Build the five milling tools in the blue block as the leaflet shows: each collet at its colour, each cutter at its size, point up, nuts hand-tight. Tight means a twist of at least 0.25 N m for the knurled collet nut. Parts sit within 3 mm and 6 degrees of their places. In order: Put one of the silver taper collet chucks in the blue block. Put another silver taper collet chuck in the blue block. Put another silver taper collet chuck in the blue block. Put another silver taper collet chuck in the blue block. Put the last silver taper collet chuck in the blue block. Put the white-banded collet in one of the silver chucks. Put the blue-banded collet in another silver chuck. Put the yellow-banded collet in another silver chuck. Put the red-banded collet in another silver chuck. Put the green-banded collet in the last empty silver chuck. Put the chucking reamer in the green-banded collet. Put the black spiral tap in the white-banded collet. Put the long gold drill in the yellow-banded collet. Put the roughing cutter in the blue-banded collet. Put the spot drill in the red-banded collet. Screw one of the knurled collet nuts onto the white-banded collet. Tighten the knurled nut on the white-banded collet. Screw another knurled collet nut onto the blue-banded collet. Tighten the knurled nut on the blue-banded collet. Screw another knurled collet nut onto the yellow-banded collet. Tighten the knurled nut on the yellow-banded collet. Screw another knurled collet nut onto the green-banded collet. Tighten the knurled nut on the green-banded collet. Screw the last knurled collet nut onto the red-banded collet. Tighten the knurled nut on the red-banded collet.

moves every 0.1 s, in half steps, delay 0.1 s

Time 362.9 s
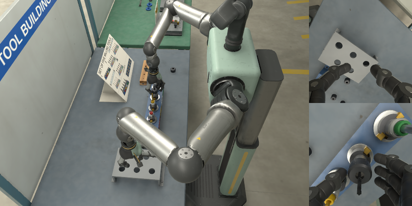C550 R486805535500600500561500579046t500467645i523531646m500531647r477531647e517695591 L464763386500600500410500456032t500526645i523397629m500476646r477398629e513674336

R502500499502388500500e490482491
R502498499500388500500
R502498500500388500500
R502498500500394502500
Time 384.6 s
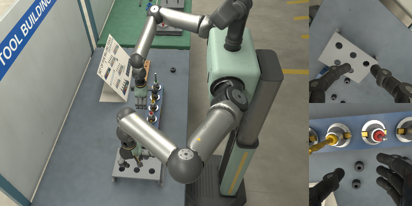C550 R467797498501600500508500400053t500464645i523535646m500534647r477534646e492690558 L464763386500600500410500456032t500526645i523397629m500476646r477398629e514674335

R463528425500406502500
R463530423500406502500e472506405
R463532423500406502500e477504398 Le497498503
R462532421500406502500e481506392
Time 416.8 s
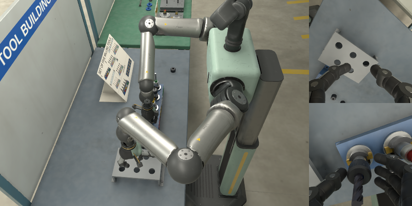C550 R478806470500600500525500597046t500468645i523531646m500531646r477531647e485681523 L464763386500600500410500456032t500526645i523397629m500476646r477398629e513674336

R502498500500392502500e499504496
R503500503500390502500e499506498
R501498502500390502500e500502502
R501498502500394502500e500500498
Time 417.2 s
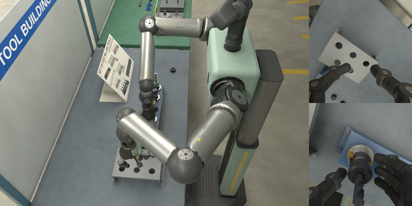C550 R478806470500600500438500579046t500468645i523531646m500531646r477531647e485680523 L464763386500600500410500456032t500526645i523397629m500476646r477398629e513674336

R503498503500414502500
R504498501500438502500
R504500501500466500500
hold
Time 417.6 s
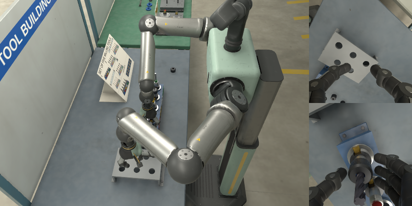C550 R478806470500600500406500535046t500468645i523531646m500531646r477531647e486678521 L464763386500600500410500456032t500526645i523397629m500476646r477398629e514674336

R501498502
hold
Rt500502500i500499500m500499500r500498500
Rt500506500i500495500m500495500r500495500
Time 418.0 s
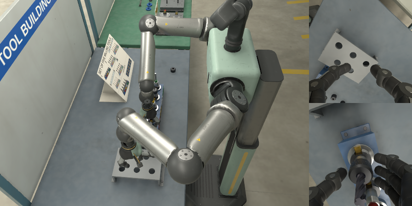C550 R478806470500600500405500531046t500468645i523531646m500531646r477531647e486678521 L464763386500600500410500456032t500526645i523397629m500476646r477398629e513674336

R502498500500502500500t500509500i500492500m500492500r500491500
R502498500500504500500t500511500i500489500m500489500r500489500
R503500503500510500500t500512500i500488500m500488500r500488500
R503500503500532500500t500506498i500499499m500497499r500499499
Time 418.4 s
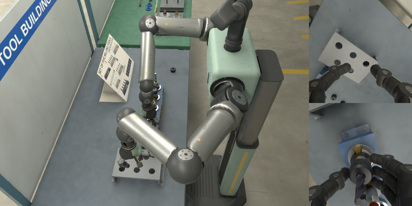C550 R478806470500600500406500533034t500474646i523522646m500526647r477521647e486678521 L464763386500600500410500456032t500526645i523397629m500476646r477398629e513674336

R501500502500558500500t500517493i500496498m500491497r500495498
R501500504500582500500t500528486i500491496m500483494r500491495
R499500506500598500500t500531484i500488495m500480493r500488495
R499500506500606498500t500531485i500488496m500475492r500488496
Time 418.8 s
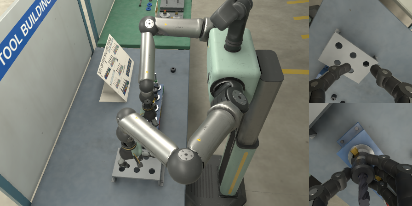C550 R478806469500600500432500573032t500479644i523516645m500528647r477513644e485682524 L464763386500600500410500456032t500526645i523397629m500476646r477398629e513674336

R498498508500606498500m500474491r500493498
R500498510500608498500m500473491r500496499
R500500510500608498500
R502500511502606499500e501530515
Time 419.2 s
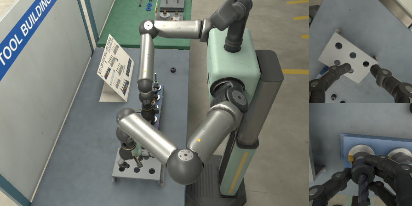C550 R478806469500600499504501600031t500479644i523515644m500527647r477509643e485689529 L464763386500600500410500456032t500526645i523397629m500476646r477398629e513674336

R503500511502606499500e500526510
R503500511500606498500
R503500511500606498500
R503500511502606499500
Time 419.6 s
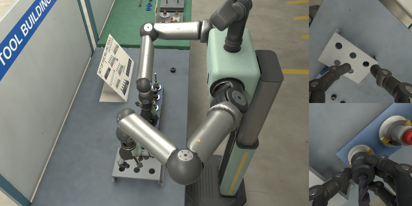C550 R478806469500600499573500568031t500479644i523515644m500527647r477509643e485695533 L464763386500600500410500456032t500526645i523397629m500476646r477398629e513674336

R505500512502608499500
R506500510502606499500
R506500510500604498500
R506500510500606498500e504526507
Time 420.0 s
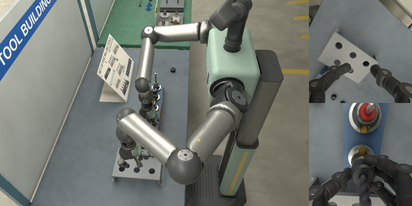C550 R477806469500600500600500496031t500479644i523515644m500528647r477509643e486703536 L464763386500600500410500456032t500526645i523397629m500476646r477398629e513674336

R506500508500606498500e500500500
R507500506502606499500e499498496
R505500505502606499500e499498496
R505500503500606498500e500504498
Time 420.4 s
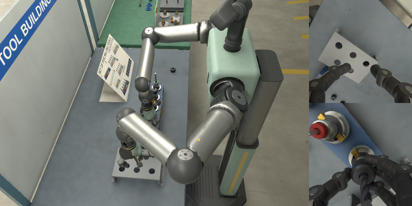C550 R478806470500600500568500427031t500480644i523515645m500528647r477510643e486705537 L464763386500600500410500456032t500526645i523397629m500476646r477398629e513674336

R505500503500606498500e500506498
R505500503500606498500e499500496
R502498500500482500500e500498500
Rt500528486i500496498m500471489r500490496
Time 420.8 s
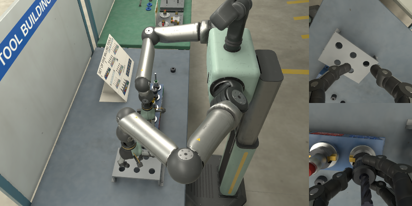C550 R478806470501600500506500400031t500481644i523511643m500529647r477514644e486705537 L464763386500600500410500456032t500526645i523397629m500476646r477398629e514674336

R502498500
hold
hold
R504496501t500521490i500495498m500477493r500493497
Rt500507497i500498499m500492498r500498499
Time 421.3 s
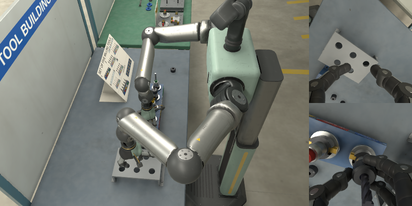C550 R478806470500600500533499406031t500480644i523513644m500529647r477513644e486705537 L464763386500600500410500456032t500526645i523397629m500476646r477398629e514674336

R504494501t500499500i500501500m500501500r500501500
hold
R502494500i500501500m500501500r500501500
R504488501t500500499i500501500r500501500
R504468501500488502500t500498500i500504500m500503500r500504500e498474501
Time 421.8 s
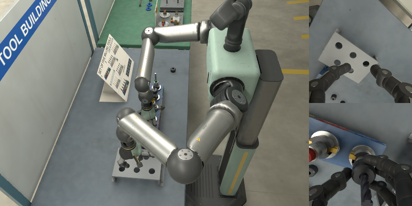C550 R478806470501600500534500406036t500478644i523514644m500531647r477514644e486705537 L464763386500600500410500456032t500526645i523397629m500476646r477398629e514674336

R502444500500476502500t500493500i500511501m500506500r500511501e496440501
R502420500500462500500t500488500i500518501m500508499r500517501e496420501 Le495504503
R499408506500450500500i500516502r500515502e501406504
R473430526500440500500t500492500i500510501e507410512
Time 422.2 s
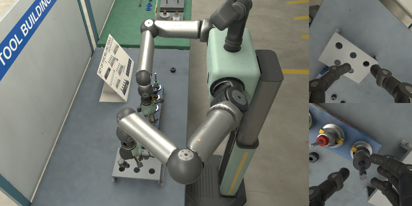C550 R478792470500600500553500415049t500470644i523527645m500537647r477527645e485694537 L464763386500600500410500456032t500526645i523397629m500476646r477398629e514674336

R447468551500434500500i500504501m500501500e510444525
R431502566500430502500m500498500r500502500e509482531
R425524570500426502500m500497500e506504528
R428536569500424502500t500499501m500497500r500501500
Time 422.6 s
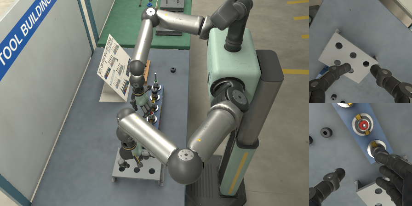C550 R466787480500600500587500451056t500465644i523534646m500538647r477533646e487681542 L464763386500600500410500456032t500526645i523397629m500476646r477398629e513674336

R429538565500422502500m500497500
R431538564501422502500m500497500
R429538565501422504500
R429540565499424504500e496530493
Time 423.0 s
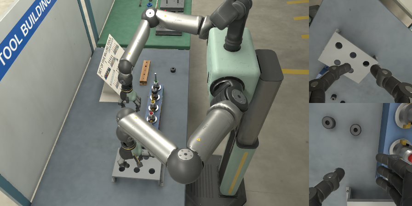C550 R449796494500600500600500507054t500464645i523534647m500535647r477534646e488683545 L464763386500600500410500456032t500526645i523397629m500476646r477398629e514674335

R431546566500426502500e495552497
R437556563501430502500e494568490
R443566558501434502500e497574479
R452576546501442502500e498582467
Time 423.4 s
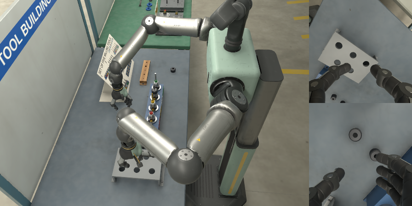C550 R434807507500600500582500557053t500464645i523534647m500534647r477534646e487692544 L464763386500600500410500456032t500526645i523397629m500476646r477398629e514674335

R465580535500452502500e502586459
R480572522500468502500e506576460
R493550511501486502500e508554469
R503528505e507534481
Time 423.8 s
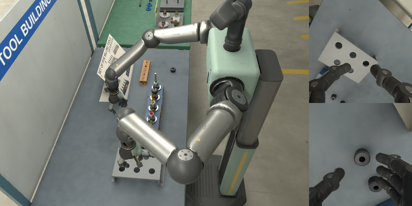C550 R426822513501600500562500579053t500464645i523534647m500534647r477534646e487708537 L464763386500600500410500456032t500526645i523397629m500476646r477398629e514674335

R504508501e505512489
R503498503500500502500
R504498501
hold
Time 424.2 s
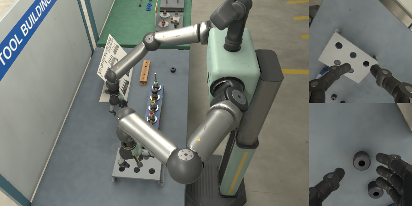C550 R426825514500600500561500579053t500464645i523534647m500534647r477534646e487712535 L464763386500600500410500456032t500526645i523397629m500476646r477398629e514674335

R504502501
R506524501
R505544503
R505548503e510558457
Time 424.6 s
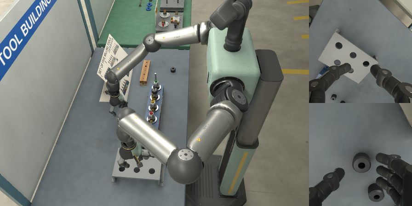C550 R427829514500600500561500580053t500464645i523534647m500534647r477534646e487713534 L464763386500600500410500456032t500526645i523397629m500476646r477398629e514674335

R505536503500502500500e512552460
R507522504e507532471
hold
hold
